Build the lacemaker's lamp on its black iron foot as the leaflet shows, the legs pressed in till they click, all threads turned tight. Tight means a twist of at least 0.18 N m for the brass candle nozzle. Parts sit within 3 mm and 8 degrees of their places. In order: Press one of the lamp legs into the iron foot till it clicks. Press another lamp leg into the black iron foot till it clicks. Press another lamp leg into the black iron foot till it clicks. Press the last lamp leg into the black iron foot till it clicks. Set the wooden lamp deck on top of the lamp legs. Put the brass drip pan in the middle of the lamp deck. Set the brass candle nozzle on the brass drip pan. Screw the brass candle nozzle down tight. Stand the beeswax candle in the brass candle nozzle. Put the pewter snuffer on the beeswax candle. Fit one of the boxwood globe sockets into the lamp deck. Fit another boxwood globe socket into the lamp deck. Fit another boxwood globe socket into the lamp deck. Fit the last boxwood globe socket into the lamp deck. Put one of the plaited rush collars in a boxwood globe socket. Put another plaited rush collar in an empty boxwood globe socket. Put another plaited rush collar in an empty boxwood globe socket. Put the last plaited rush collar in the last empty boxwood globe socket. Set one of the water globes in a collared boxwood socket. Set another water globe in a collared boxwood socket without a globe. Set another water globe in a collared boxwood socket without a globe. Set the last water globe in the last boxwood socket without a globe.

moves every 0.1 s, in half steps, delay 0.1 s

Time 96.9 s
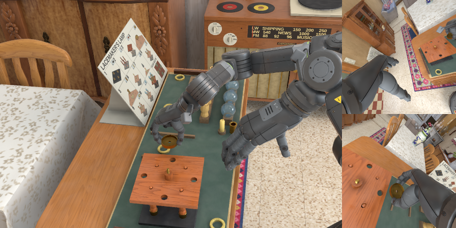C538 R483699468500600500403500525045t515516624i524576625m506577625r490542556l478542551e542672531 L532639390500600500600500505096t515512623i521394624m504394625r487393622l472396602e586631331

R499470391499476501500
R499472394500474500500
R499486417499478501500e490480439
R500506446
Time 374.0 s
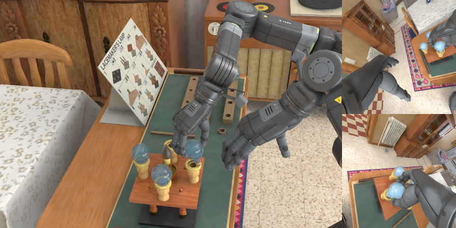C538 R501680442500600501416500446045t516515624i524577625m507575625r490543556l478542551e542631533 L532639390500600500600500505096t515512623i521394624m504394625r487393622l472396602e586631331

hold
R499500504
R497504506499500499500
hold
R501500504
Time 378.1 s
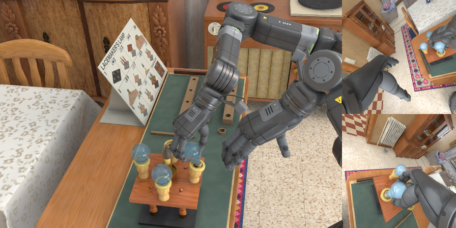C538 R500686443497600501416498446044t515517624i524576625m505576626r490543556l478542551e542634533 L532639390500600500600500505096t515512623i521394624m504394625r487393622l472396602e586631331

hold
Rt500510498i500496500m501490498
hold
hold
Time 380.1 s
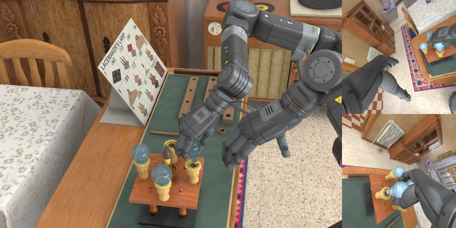C538 R500683442474595515422488438039t516519624i523572625m507574626r490543556l478542551e542627528 L532639390500600500600500505096t515512623i521394624m504394625r487393622l472396602e586631331

R507496501516492524500
R504498501510494516500
R503498503504496507500t499511498i500497499
hold
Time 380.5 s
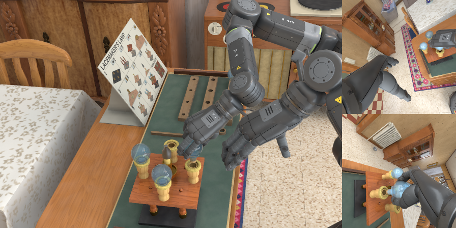C538 R501683442459589521428483433039t516519624i523572625m507573626r490543556l478542551e543626526 L532639390500600500600500505096t515512623i521394624m504394625r487393622l472396602e586631331

hold
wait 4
R504496501
hold
hold
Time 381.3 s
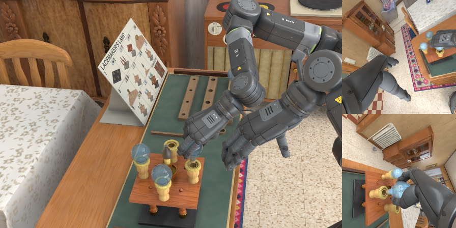C538 R501683442459589521428483433039t516519624i524572625m507573626r490543556l478542551e543626527 L532639390500600500600500505096t515512623i521394624m504394625r487393622l472396602e586631331

hold
R501504501
R501510501
R501514501
R501512501
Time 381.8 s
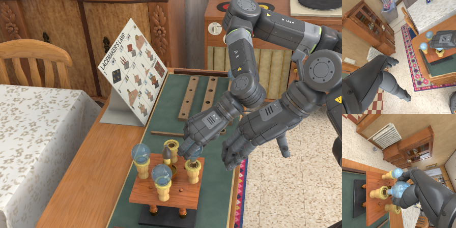C538 R501684442459589521428483433039t516519624i524572625m507573626r490543556l478542551e542627526 L532639390500600500600500505096t515512623i521394624m504394625r487393622l472396602e586631331

R503510503
R503510503
R503508503
R503506503
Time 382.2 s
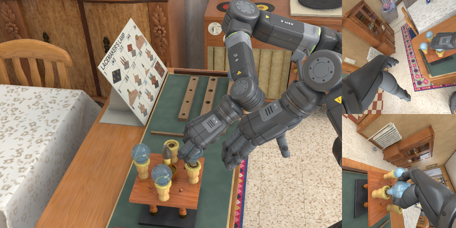C538 R501687442459589521428483433039t516519624i524572625m507573626r490543556l478542551e542629526 L532639390500600500600500505096t515512623i521394624m504394625r487393622l472396602e586631331

R501502501
hold
hold
hold
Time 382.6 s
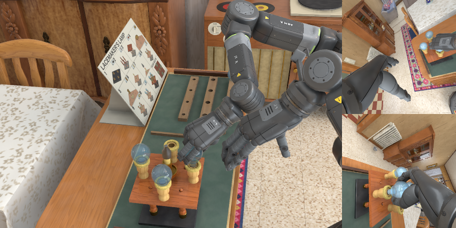C538 R501688442459589521428483433039t516519624i523572625m507573626r490543556l478542551e541629526 L532639390500600500600500505096t515512623i521394624m504394625r487393622l472396602e586631331

R503502503
R503508503
R503514503
R503514503
R503512503e499502493
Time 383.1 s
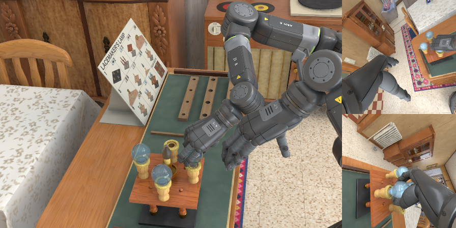C538 R501690442459589521428483433039t516519624i524572625m507573626r490543556l478542551e541631526 L532639390500600500600500505096t515512623i521394624m504394625r487393622l472396602e586631331

R503510503
hold
hold
hold
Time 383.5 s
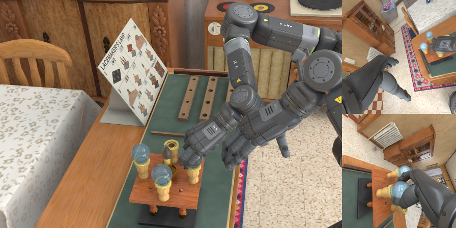C538 R501692442459589521428483433039t516519624i524572625m507573626r490543556l478542551e541631525 L532639390500600500600500505096t515512623i521394624m504394625r487393622l472396602e586631331

R501498501t499508498i500498500m499494498
Rt500503500i500499500m500498500
Rt500499500i500501500m500501500
Rt500499500i500502500
Rt500499500i500502500m500502500
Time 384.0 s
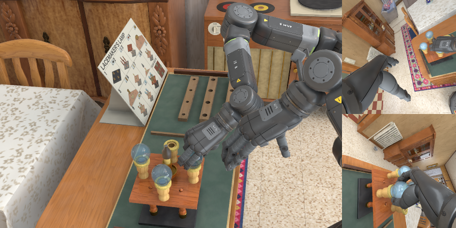C538 R501692442459589521428483433042t516517624i524573625m507575626r490543556l478542551e541631525 L532639390500600500600500505096t515512623i521394624m504394625r487393622l472396602e586631331

Rt500498500i500503500m500503500
Rt500495500i500506500m500507500r500499501l500499501
Rt499490500i500511500m500512499r500500503
Rt499491500i500512500m500511499r500499504l501498505
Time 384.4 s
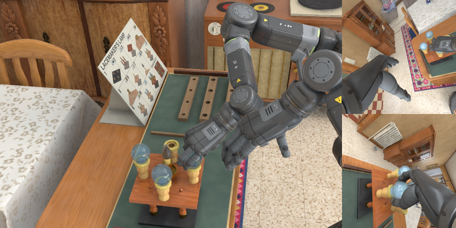C538 R501692442459589521428483433054t516512624i524579625m507582626r490542557l478541551e541631525 L532639390500600500600500505096t515512623i521394624m504394625r487393622l472396602e586631331

Rm500506499r500497505l501499504
Rr500498506l501499506
hold
Rr500501503l500499504
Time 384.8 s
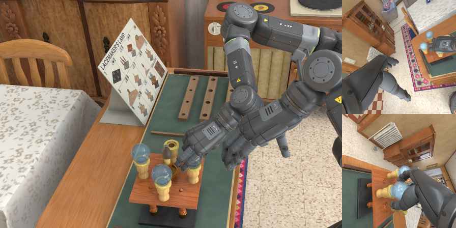C538 R501692442459589521428483433067t515506624i524588625m507588625r490540564l479539558e541631525 L532639390500600500600500505096t515512623i521394624m504394625r487393622l472396602e586631331

Rr500500502l500500502
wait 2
R504478504
R504454507
R504432507
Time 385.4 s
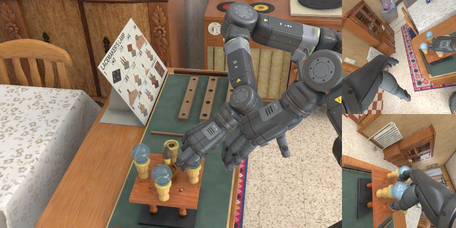C538 R501690442459589521428483433067t515506624i524588625m507588625r490540566l478539560e541629526 L532639390500600500600500505096t515512623i521394624m504394625r487393622l472396602e586631331

R506426511500502500500
R511426531499506499500e523458528
R518438558496510499500e528464551
R527470589493514496500e531482576
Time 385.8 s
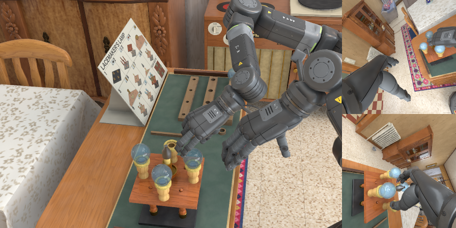C538 R502676446460589522426483435067t515506624i524588625m507588625r490540566l478539560e546622532 L532639390500600500600500505096t515512623i521394624m504394625r487393622l472396602e586631331

R534502610492518494500e532504592
R535522620492522494500e535516598
R535528620492522494500e541526595
R535528617493522493500e549526598
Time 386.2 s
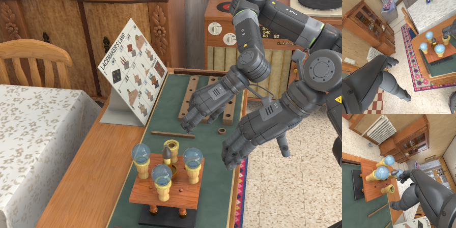C538 R508677467465591521418481445067t515506624i524588625m507588625r490540566l478539560e553624551 L532639391500600500600500505096t515512623i521394624m504394625r487393622l472396602e586631331

R535528617493522493500e558530598
R537526616493522493500e566534598
R538526617492522494500e578538595
R537526619492522494500e589544592
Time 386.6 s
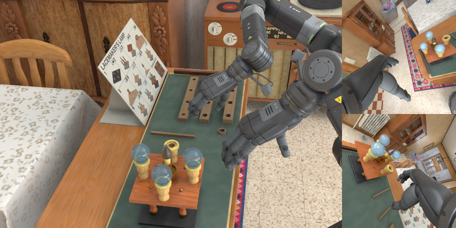C538 R515682489472594520411482459067t515506624i524588625m507588625r490540566l478539560e566631570 L532639390500600500600500505096t515512623i521394624m504394625r487393622l472396602e586631331

R535524617493520496500e600548589
R535524617493520493500e609550578
R535528617493520493500
R535526617492522494500
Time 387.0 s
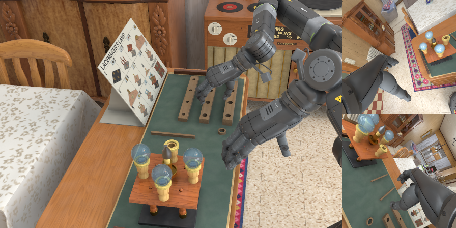C538 R522688512478596518405484472067t515506624i524588625m507588625r490540566l478539560e587641586 L532638391500600500600500505096t515512623i521394624m504394625r487393622l472396602e586631331

R535526617492522494500
R534526616492522494500
R534526616493520493500
R535526615494520494500
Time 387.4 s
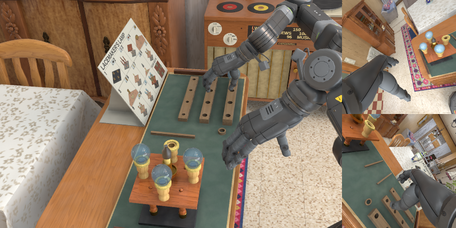C538 R529693535484598515402486487067t515506624i524588625m507588625r490540566l478539560e613654594 L532638391500600500600500505096t515512623i521394624m504394625r487393622l472396602e586631331

R534526616494522494500e616556495
R534526616492522494500e606554485
R532526617492522494500e596546480
R534526616492522494500e585536478
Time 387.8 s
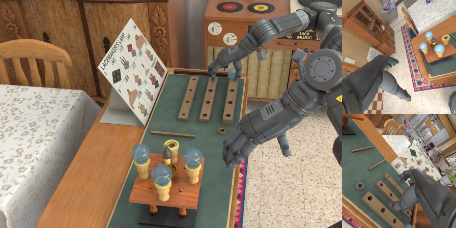C538 R536699558490599511401489502067t515506624i524588625m507588625r490540566l478539560e635664591 L533638391500600500600500505096t515512623i521394624m504394625r487393622l472396602e586631331

R534526616492522494500e567530476
R534526616492520494500
R534526616493520493500
R534526616494522494500e535510485
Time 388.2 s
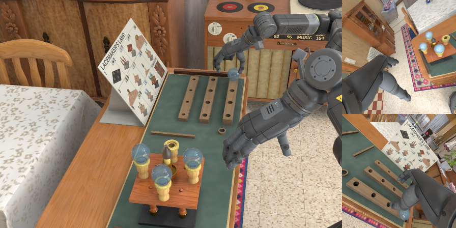C538 R543704581495600506402494517067t515506624i524588625m507588625r490540566l478539560e647669587 L533638391500600500600500505096t515512623i521394624m504394625r487393622l472396602e586631331

R532526615493522496500e524512487
R529530606493520496500e514510492
R525532593493518496500e507504496
R517538562496512496500e501502499
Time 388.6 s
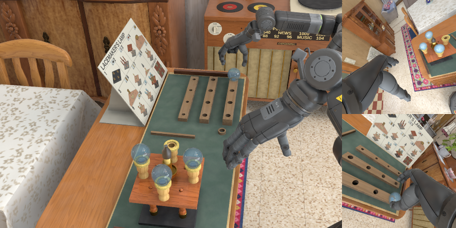C538 R550710602499600501405498530067t515506624i524588625m507588625r490540566l478539560e650670585 L533638391500600500600500505096t515512623i521394624m504394625r487393622l472396602e586631331

R507538530e501504499
R500526506
hold
hold
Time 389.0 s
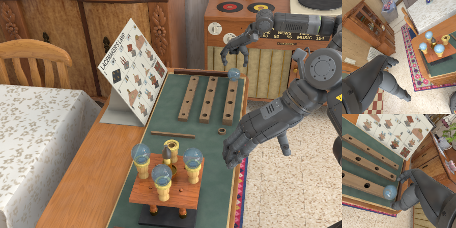C538 R552716609500600500406500534067t515506624i524588625m507588625r490540566l478539560e651671585 L533638391500600500600500505096t515512623i521394624m504394625r487393622l472396602e586631331

hold
hold
hold
R496498496
R494498494
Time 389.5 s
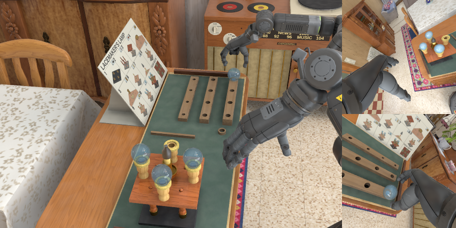C538 R551716609500600500406500534067t515506624i524588625m507588625r490540566l478539560e651671585 L533638391500600500600500505096t515512623i521394624m504394625r487393622l472396602e586631331

hold
hold
hold
R497512497
R497528497
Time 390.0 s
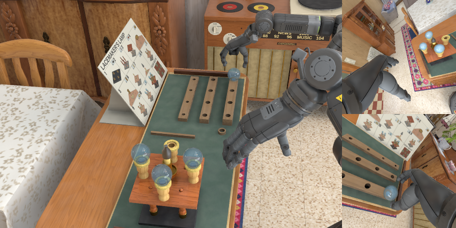C538 R551717608500600500406500534067t515506624i524588625m507588625r490540566l478539560e650671585 L533638391500600500600500505096t515512623i521394624m504394625r487393622l472396602e586631331

R497540497
R499540499
R499536499
R499532499e499508499
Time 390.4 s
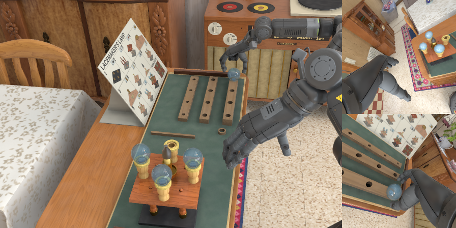C538 R551725608500600500406500534067t515506624i524588625m507588625r490540566l478539560e650671585 L533638391500600500600500505096t515512623i521394624m504394625r487393622l472396602e586631331

R499520499
hold
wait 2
Rt500505500i500494500m500495500
hold
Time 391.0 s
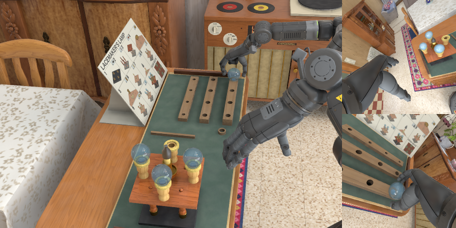C538 R551728608500600500406500534067t515506624i524588625m507588625r490540566l478539560e650672585 L533638391500600500600500505096t515512623i521394624m504394625r487393622l472396602e586631331

Rt500505500m500495500
Rt500504500i500495500m500495500
Rt500504500i500495500m500495500
Rt500504500i500495500m500495500
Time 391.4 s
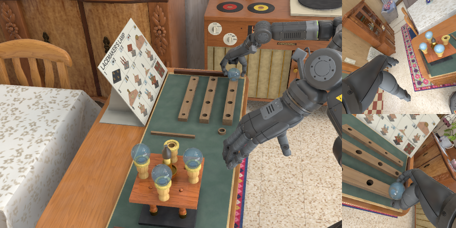C538 R551728608500600500406500534054t515512624i524580625m507581625r490540566l478539560e650672585 L533638391500600500600500505096t515512623i521394624m504394625r487393622l472396602e586631331

Rt500504500i500499500m500495500
Rt500499500i500501500m500495500
Rt500502500i500499500m500499500
Rt500507499i500496500m500498499r500500499l501500499
Rt501512499i499494500m500496499r500500497l501500497
Rt501512499
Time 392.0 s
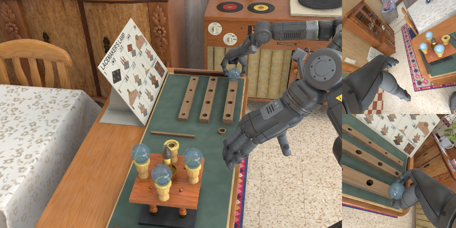C538 R551728608500600500406500534049t515514624i524578625m507577625r490540565l479539559e650672585 L533638391500600500600500505096t515512623i521394624m504394625r487393622l472396602e586631331

Rt501512499i499493499m500494499r500500497
Rm499493499r500500497l501500498
Rl501500498
Rr500500497l500500498
Rt500512498r500500497l500500498
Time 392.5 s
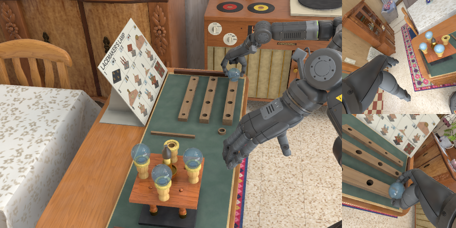C538 R551728608500600500406500534047t515515624i524577625m506576625r490540561l479539555e650672585 L533638391500600500600500505096t515512623i521394624m504394625r487393622l472396602e586631331

R499494499
R499478499r500501498l500501498
R499458496
R497438492
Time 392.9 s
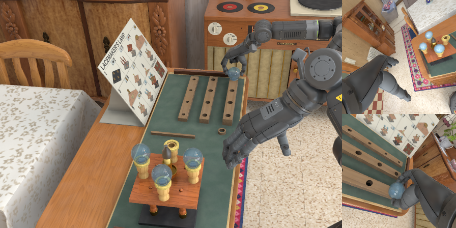C538 R551724608500600500406500534047t515515624i524577625m506577626r490541558l479540553e650671585 L533638391500600500600500505096t515512623i521394624m504394625r487393622l472396602e586631331

R493428484r500501498l500501499e499496501
R479434453e489498506
R462450422500498500500
R452464398501496499500m501494498r499502499l500501499
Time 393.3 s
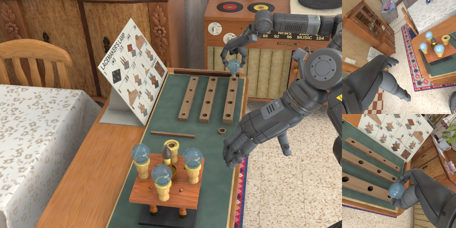C538 R548713601500600500406500534047t515515624i524577625m506576626r490541556l478541552e648670586 L533638391500600500600500505096t515512623i521394624m504394625r487393622l472396602e586631331

R449468392
R449470392500496500500e445482521
R451470394e436480521
R451468394e425474521
